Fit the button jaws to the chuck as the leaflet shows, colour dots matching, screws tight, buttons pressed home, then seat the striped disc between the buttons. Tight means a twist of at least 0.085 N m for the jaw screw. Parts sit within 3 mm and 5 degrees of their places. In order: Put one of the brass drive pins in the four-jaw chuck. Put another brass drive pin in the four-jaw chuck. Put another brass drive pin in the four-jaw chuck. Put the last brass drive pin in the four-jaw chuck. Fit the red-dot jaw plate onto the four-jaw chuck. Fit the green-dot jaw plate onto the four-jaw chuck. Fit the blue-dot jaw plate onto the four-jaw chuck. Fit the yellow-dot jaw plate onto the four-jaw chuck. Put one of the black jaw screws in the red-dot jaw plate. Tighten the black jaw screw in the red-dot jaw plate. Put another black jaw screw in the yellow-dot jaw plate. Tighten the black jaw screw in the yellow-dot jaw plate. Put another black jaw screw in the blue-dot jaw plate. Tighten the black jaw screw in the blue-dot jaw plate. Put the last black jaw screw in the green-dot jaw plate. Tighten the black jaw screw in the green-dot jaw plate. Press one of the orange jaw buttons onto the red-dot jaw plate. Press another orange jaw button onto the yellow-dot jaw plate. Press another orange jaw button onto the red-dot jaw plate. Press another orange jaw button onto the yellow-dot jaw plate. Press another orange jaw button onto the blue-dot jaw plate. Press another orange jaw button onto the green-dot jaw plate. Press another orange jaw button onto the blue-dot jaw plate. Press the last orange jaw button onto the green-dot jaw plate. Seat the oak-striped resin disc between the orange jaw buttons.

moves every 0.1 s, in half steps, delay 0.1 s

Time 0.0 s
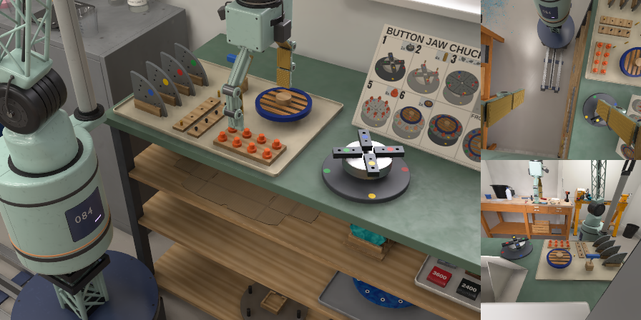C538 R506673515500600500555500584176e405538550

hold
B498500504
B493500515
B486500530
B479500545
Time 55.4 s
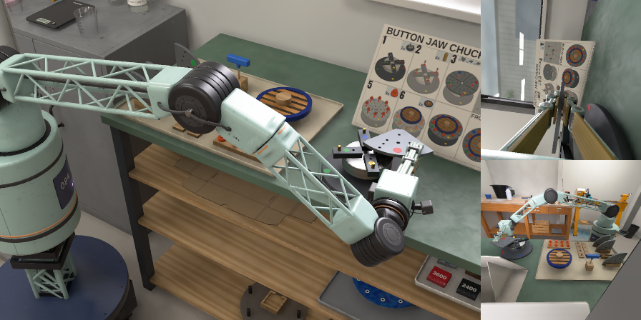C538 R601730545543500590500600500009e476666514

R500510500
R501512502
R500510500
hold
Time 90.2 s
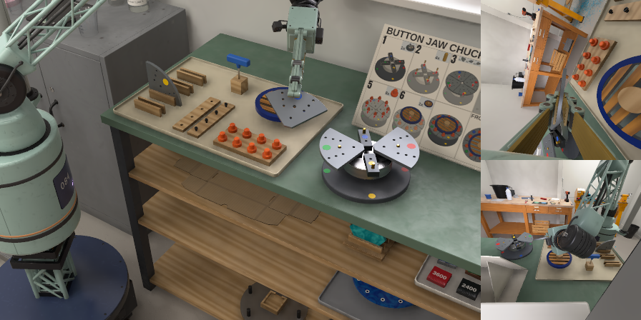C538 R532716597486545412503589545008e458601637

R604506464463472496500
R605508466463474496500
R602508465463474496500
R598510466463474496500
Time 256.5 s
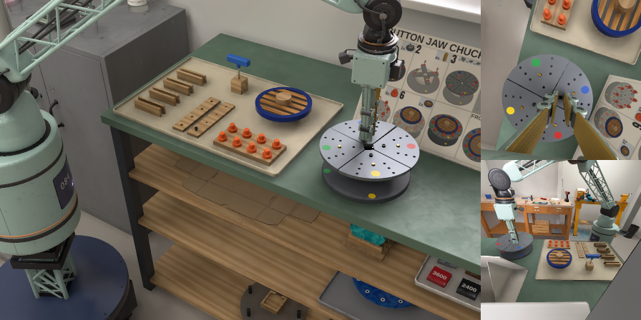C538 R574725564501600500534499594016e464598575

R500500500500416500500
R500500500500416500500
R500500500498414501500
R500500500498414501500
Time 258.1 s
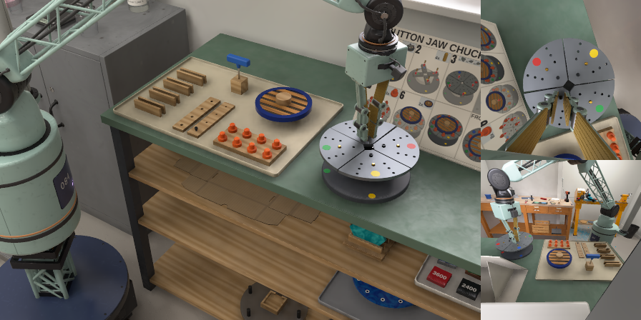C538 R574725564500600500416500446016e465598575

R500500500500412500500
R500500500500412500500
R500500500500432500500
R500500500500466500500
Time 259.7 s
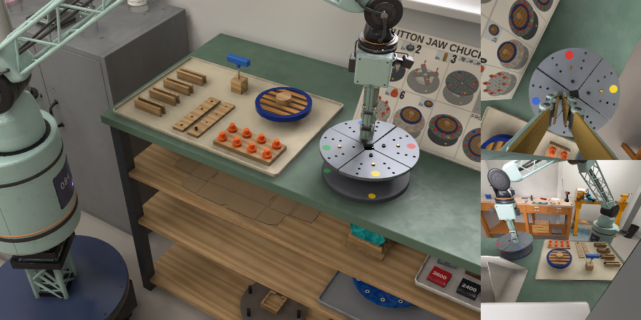C538 R574725564500600500471500404008e465598575

R500500500500578500500
R500500500500586500500
R500500500500588500500
R500500500500586500500
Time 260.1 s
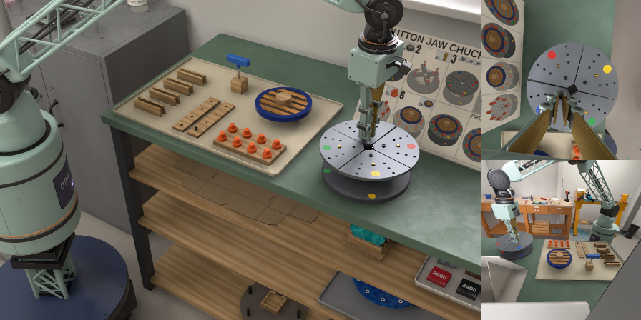C538 R574725564499600500430499429008e465598575

R500500500500586500500
R500500500500586500500
R500500500500588500500
R500500500500588500500
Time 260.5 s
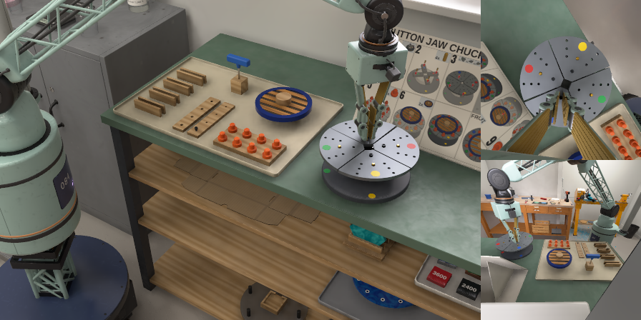C538 R574725564499600500402499483008e465599575

R500500500500586500500
R500500500500586500500
R500500500500588500500
R500500500500588500500
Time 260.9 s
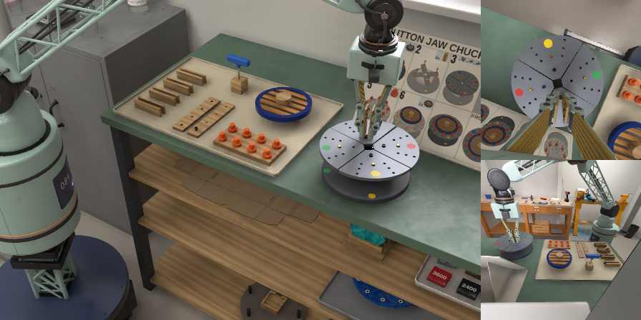C538 R574725564500600500410500544008e465599574

R500500500500586500500
R500500500500586500500
R500500500500586500500
R500500500500584500500
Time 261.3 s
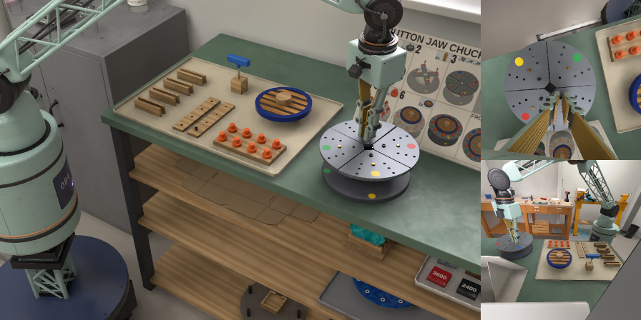C538 R574725564500600501453500588008e465598574

R500500500500582500500
R500500500500582500500
R500500500500584500500
R500500500500584500500
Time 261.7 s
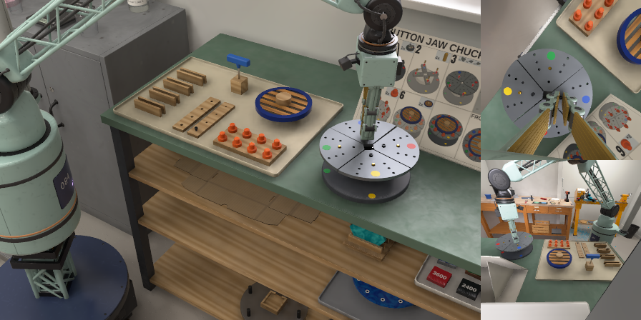C538 R574725564500600500511500599008e464598574

R500500500500584500500
R500500500500584500500
R500500500500582500500
R500500500500582500500
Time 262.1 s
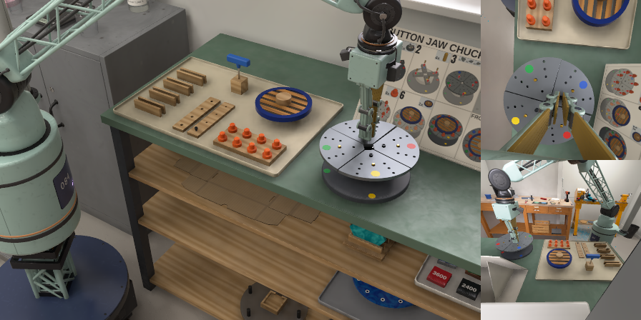C538 R574725564500600500566500576008e464598575

R500500500500584500500
R500500500500584500500
R500500500500584500500
R500500500500584500500
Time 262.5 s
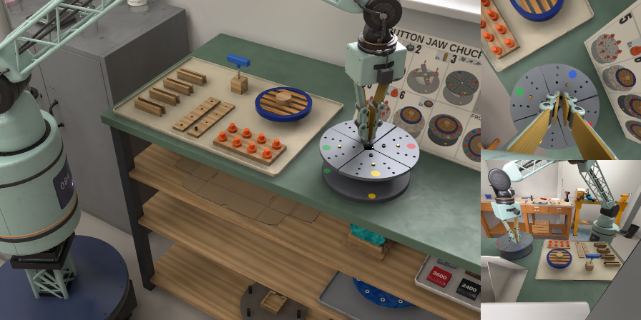C538 R574725564500600500597500525008e464598575

R500500500500584500500
R500500500500584500500
R500500500500582500500
R500500500500582500500
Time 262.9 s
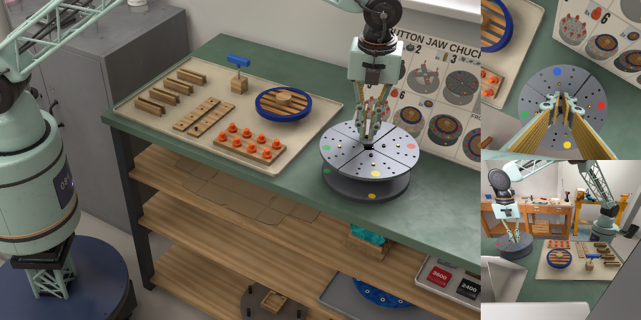C538 R574725564500600499594500466008e465598575

R500500500500584500500
R500500500500584500500
R500500500500584500500
R500500500500586500500
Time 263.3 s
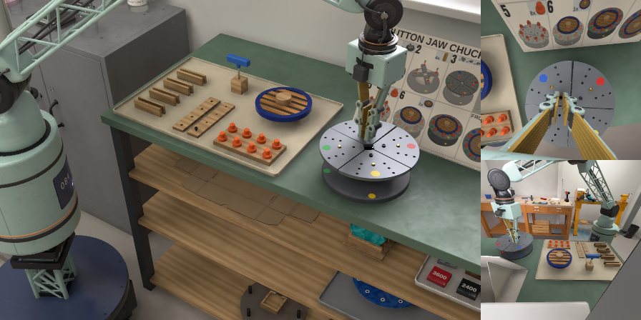C538 R574725564500600500558500419008e465598575

R500500500500576500500
R500500500500544500500
R500500500500516500500
hold
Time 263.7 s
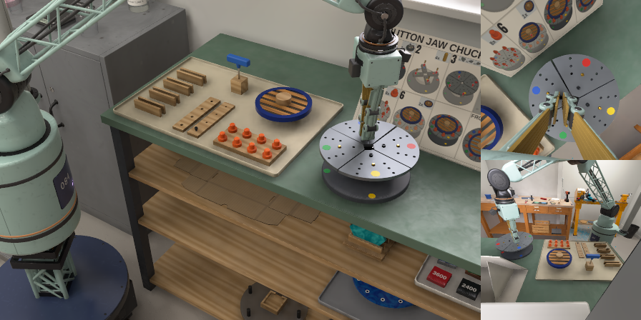C538 R574725564499600500512500401008e465599575

hold
R500500500500498500510
R500500500500500500507
hold
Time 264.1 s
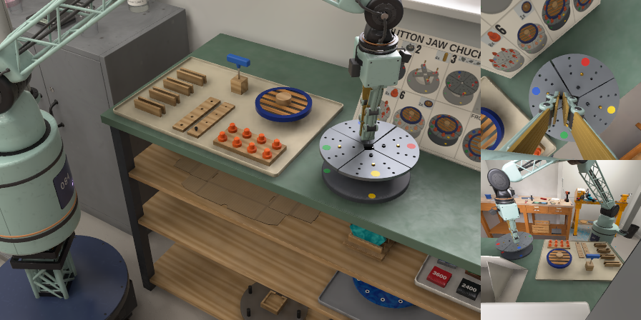C538 R574725564499600500511500401009e465599575

hold
R500500500500488500500
R500500500500458500500
R500500500500428500500
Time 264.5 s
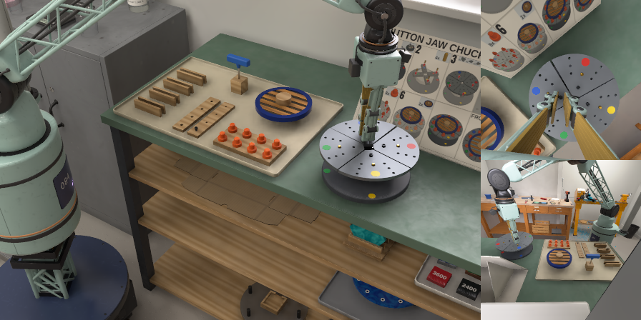C538 R574725564499600500514500401016e465599575

R500500500500416500500
R500500500500414500500
R500500500500416500500
R500500500500416500500
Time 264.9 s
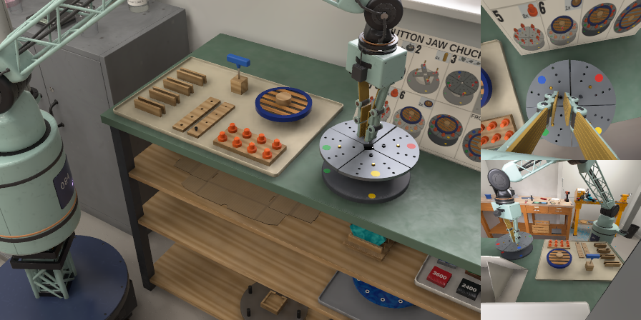C538 R574725564500600500563500423016e465598575

R500500500500418500500
R500500500500416500500
R500500500500416500500
R500500500500416500500
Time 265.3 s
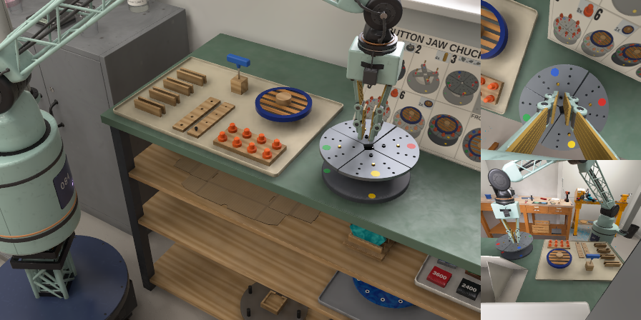C538 R574725564500600499596500472016e465598575

R500500500500418500500
R500500500500418500500
R500500500500416500500
R500500500500416500500
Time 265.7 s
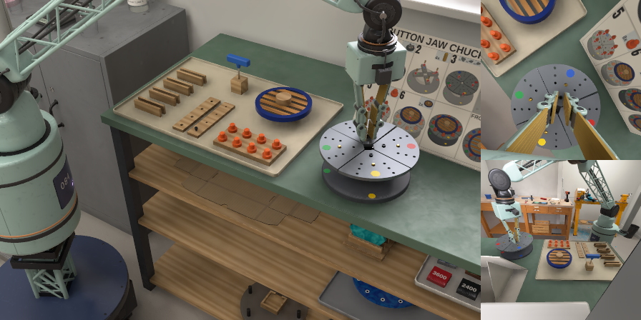C538 R574725564501600500595500531016e464598575

R500500500500416500500
R500502500500418500500
R500502500500416500500
R500500500500416500500
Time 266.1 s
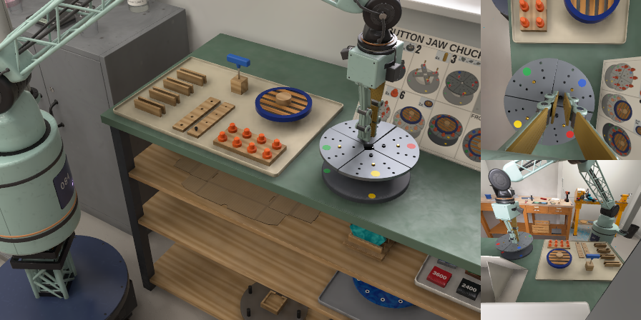C538 R574725564501600500560500580016e464598575

R500500500500416500500
R500500500500418500500
R500500500500416500500
R500500500500414500500
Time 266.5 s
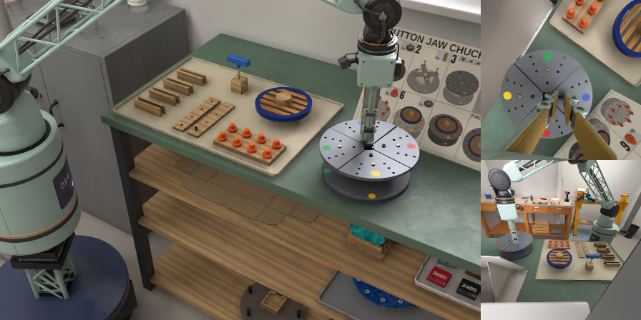C538 R574725564501600501505499600016e464598574

R500500500500414500500
R500500500498414501500
R500500500498412501500
R500500500500414500500
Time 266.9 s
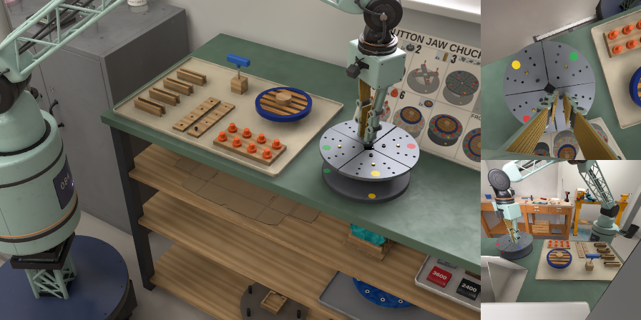C538 R574725564500600501446500584016e465598574

R500500500500414500500
R500498500500414500500
R500498500500412500500
R500500500500414500500
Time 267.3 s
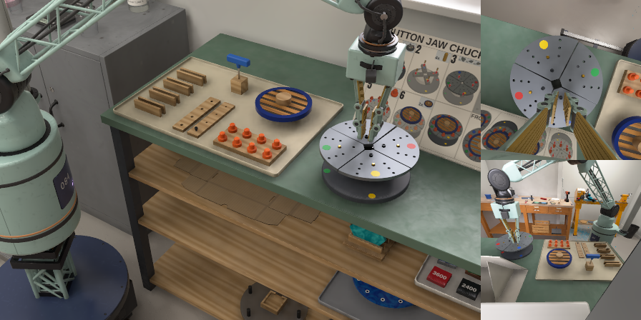C538 R574725564500600500407500536016e465598575

R500500500500414500500
R500500500500414500500
R500500500500412500500
R500500500500412500500
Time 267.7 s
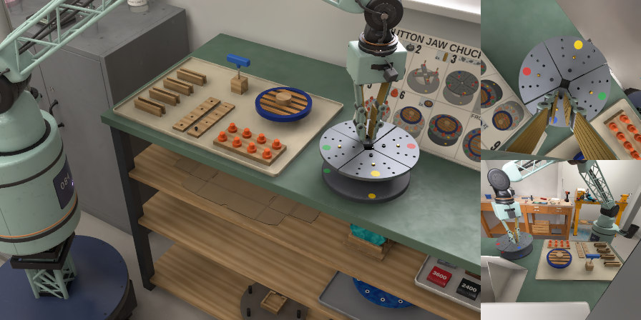C538 R574725564500600500403500475016e465599575

R500500500500414500500
R500500500500414500500
R500500500500414500500
R500500500500418500500
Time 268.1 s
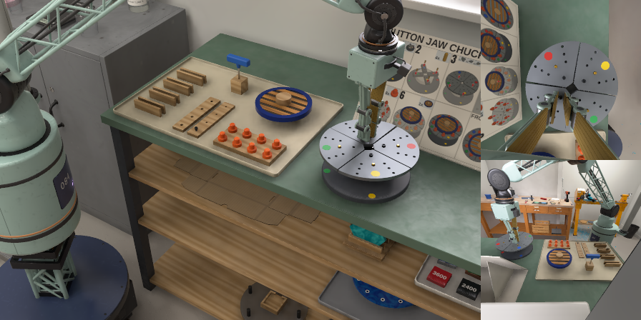C538 R574725564499600500436500423016e465599575

R500500500500448500500
R500500500500480500500
hold
hold
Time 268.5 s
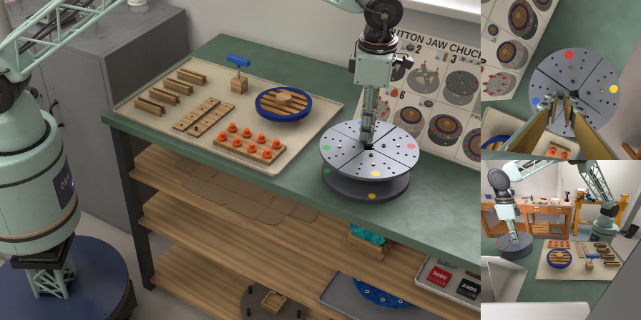C538 R574725564500600500471500404016e465598575

R500500500500500500484
hold
hold
hold
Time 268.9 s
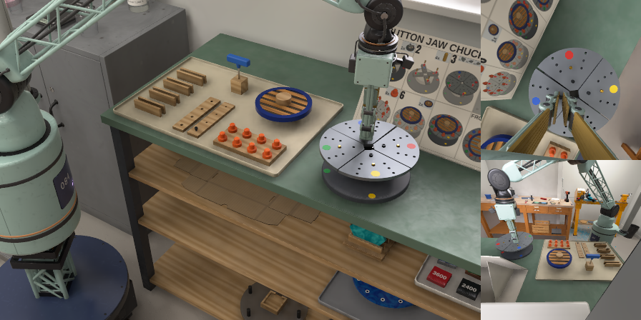C538 R574725564500600500471500404009e465598575

R500500500500506500500
R500500500500536500500
R500500500500568500500
R502500499500584500500
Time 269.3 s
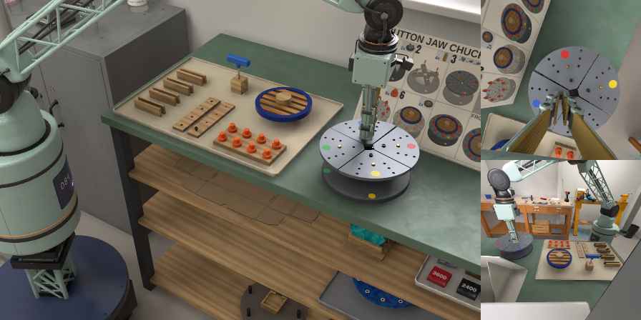C538 R574725564500600500455500411008e465598575

R502500499500586500500
R502500499500586500500
R500500500500586500500
R500500500500588500500
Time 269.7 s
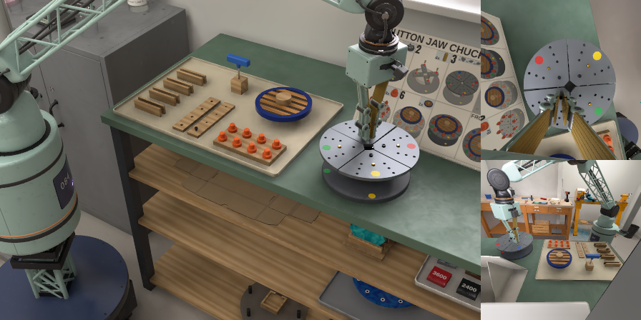C538 R574725564499600500412499453008e465599575

R500500500500588500500
R500500500500586500500
R500500500500586500500
R500500500500588500500
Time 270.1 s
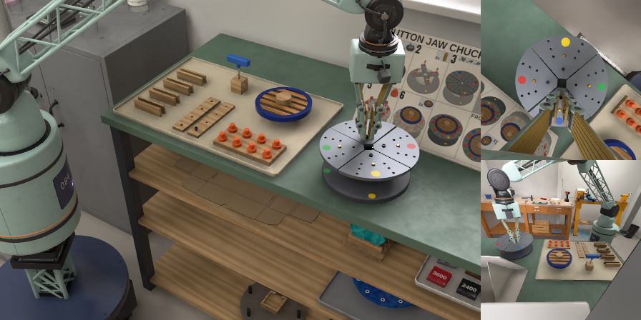C538 R574725564500600500401499514008e465599574

R500500500500588500500
R500500500500586500500
R500500500500586500500
R500500500500586500500
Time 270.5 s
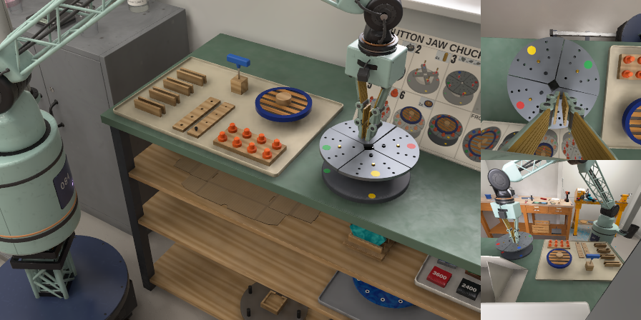C538 R574725564500600501428500569007e465598574

R500500500500586500500
R500502500500584500500
R500502500500584500500
R500502500500582500500
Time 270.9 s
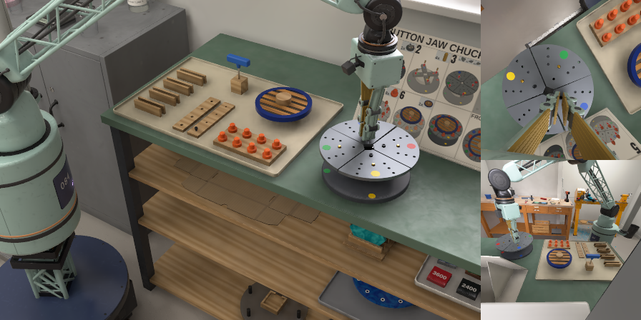C538 R574725564500600500482500598007e464598574

R500502500500582500500
R500502500500584500500
R500502500500584500500
R500502500500584500500
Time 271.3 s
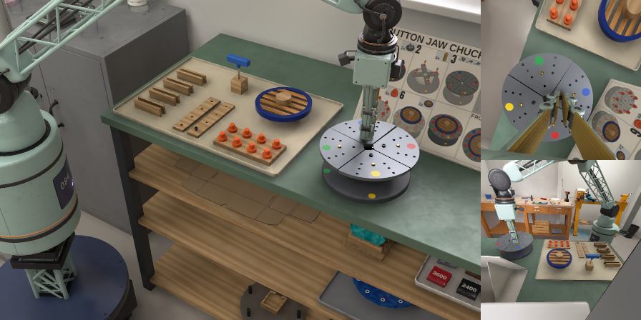C538 R574725564500600500540500591007e464598575

R500502500500584500500
R500502500500584500500
R500502500500582500500
R500502500500582500500
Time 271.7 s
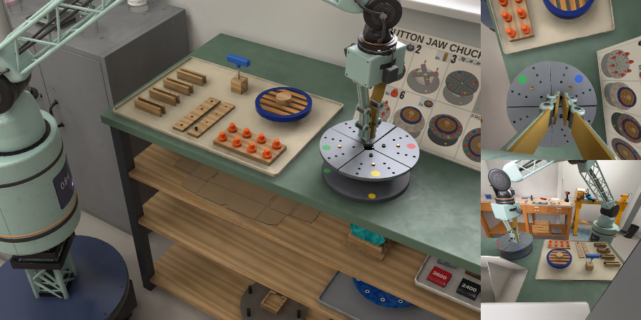C538 R574725564500600500585500553007e464598575

R500502500500584500500
R500502500500584500500
R500502500500584500500
R500502500500584500500
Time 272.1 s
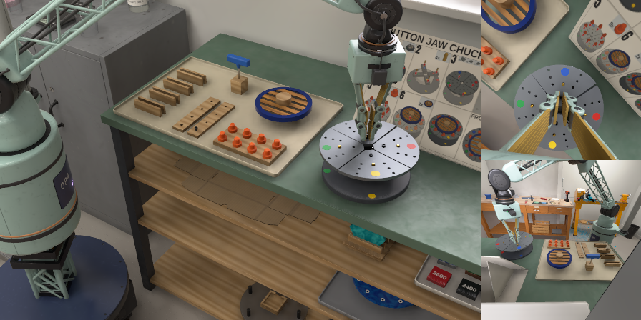C538 R574725564500600499600500495007e465598575

R500502500499584498500
R500502500499582498500
R502502499500582500500
R502502499502582499500
